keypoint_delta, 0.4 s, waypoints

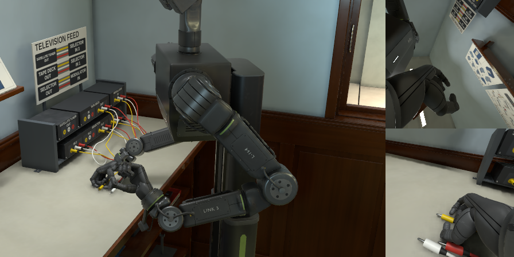R -313 894 1680, -16 84 -52, -96 0 28, 10, tips 15 23 91, 15 56 91, 5 36 63, -8 34 55, -18 34 49. L -199 601 1225, -89 -41 -22, 2 43 -90, 11, tips 14 -23 91, 14 -56 92, 6 -37 63, -8 -34 56, -18 -33 50. Base. Camera 892, 1 36 93, 100 -3 0

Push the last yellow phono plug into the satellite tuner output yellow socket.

R500501500494500503505500499t499504500i500495500m500500500l501500501 L500500500500500500500500500t500501500i500500500m500500500r500500499l501500499 B500500500
